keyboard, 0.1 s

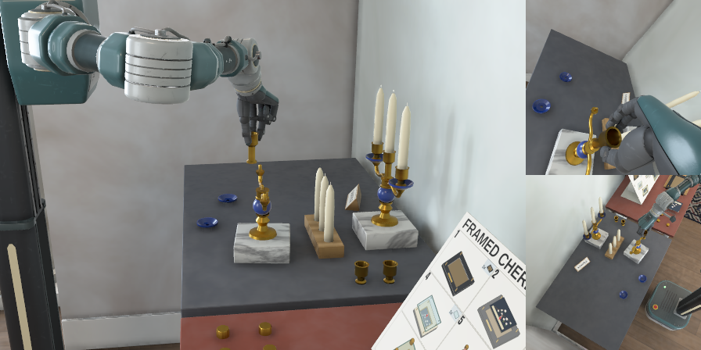R -27 380 1293, -1 100 1, 37 0 93, 24, tips 15 27 125, 24 67 125, 6 65 125, -10 43 56, -22 42 51. Base. Camera 671, 0 34 94, 100 1 0

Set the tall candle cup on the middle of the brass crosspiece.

> d6 f7 w1 q1 x15
